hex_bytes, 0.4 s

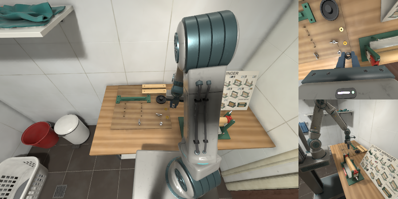R 152 616 437, -1 100 1, 99 1 -12, 18. Base. Camera 1567, 0 78 62, 100 0 0

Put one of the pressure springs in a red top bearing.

62CB485D48078046E7FFF800800800
